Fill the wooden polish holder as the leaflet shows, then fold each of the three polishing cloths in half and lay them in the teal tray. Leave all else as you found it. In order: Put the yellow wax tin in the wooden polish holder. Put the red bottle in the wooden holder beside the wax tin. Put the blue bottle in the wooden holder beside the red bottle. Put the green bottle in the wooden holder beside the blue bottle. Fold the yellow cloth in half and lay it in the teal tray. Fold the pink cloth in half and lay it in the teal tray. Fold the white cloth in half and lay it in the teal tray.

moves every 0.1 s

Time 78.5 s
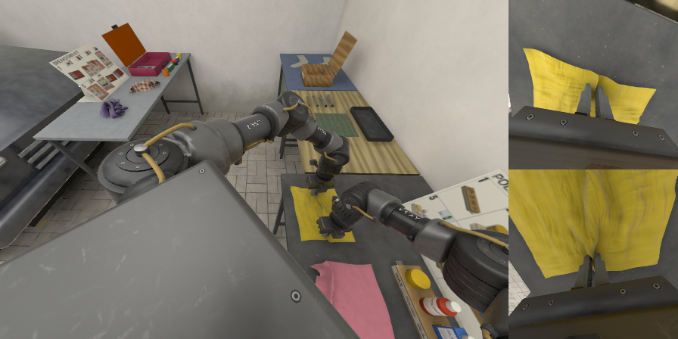C550 R573676310500600500600500506006e594575262 L572676357500600500600500506009e523570360

L500503500500500500495
hold
hold
hold
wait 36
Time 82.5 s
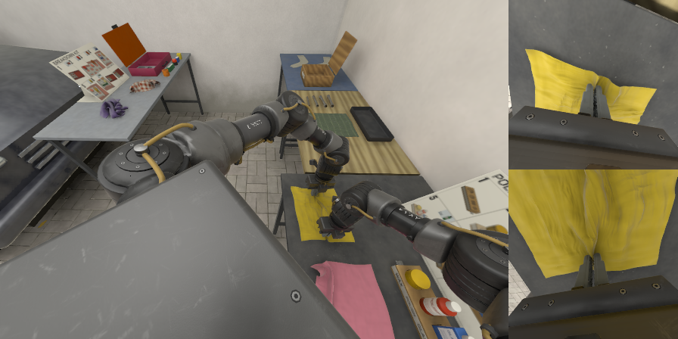C550 R573676309500600500600500506006e594575262 L571676357500600500600500506003e523570360

R503494498500499500500 L501494498499499500500
R504485495 L501483496
R506471492500498500495 L501468494500498500500
R506460489500497500500 L500457491500497500500
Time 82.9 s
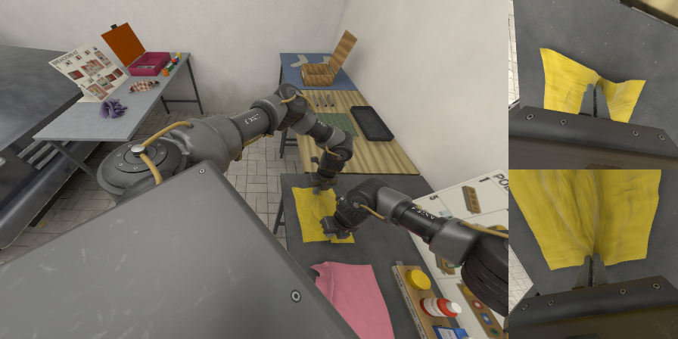C551 R574671307499600500600501507005e598571260 L571670355500600500600500507002e521565361

R507450487500496500500 L499447487500496500500
R509447484500496500500e524460488 L499445484500495500500
R513451478500495500500 L500449475500493501500
R518457472500493500500e527458478 L501457465499490501500e503483500
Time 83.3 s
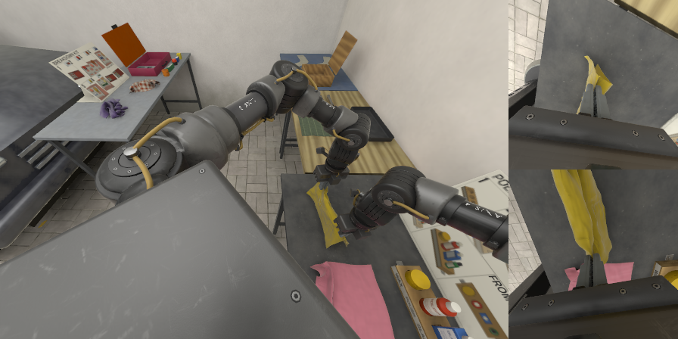C551 R579649300500600500599500514003e608557255 L571648347500600500599500516002e519553364

R523467464500488500500 L502469454499486501500e511483492
R526476459499483500500e528467468 L502481446500483500500e519482486
R528487455499481500500e529477463 L503490442500482501500e527484479
R530493452499481500500 L503496439499482501500e528496475
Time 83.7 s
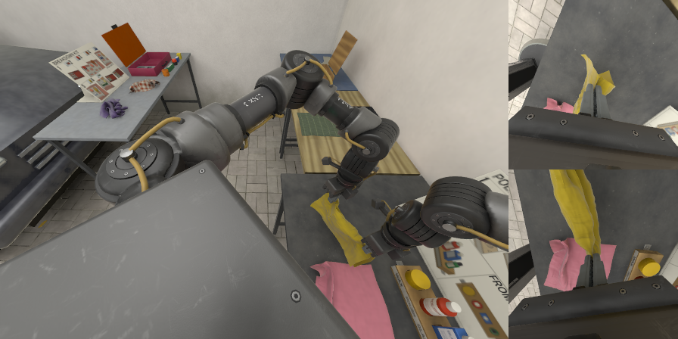C551 R589641284500600500593500536003e620544243 L572640326500600500593500538002e526546359

R530498451500482500500 L503498441499483501500e529496472
R530498452500482500500e528498451 L503498440500483500500e529494470
R531498452500482500500 L503498441500483500500e530497465
R530498451499482500500 L502498441500483500500e527505467
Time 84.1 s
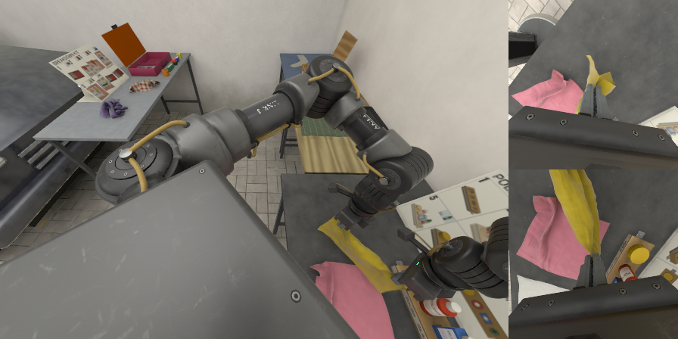C551 R601640264500600501582500558003e631542223 L573640302500600500581500558002e537545347

R527497456499484500500 L502497446500484500500e525501466
R523499462499486500500 L501498453499486500500e522494465
R517498473500489500500 L501499466499490500500e516490473
R512500481500492500500 L501500477499493500500e510497482
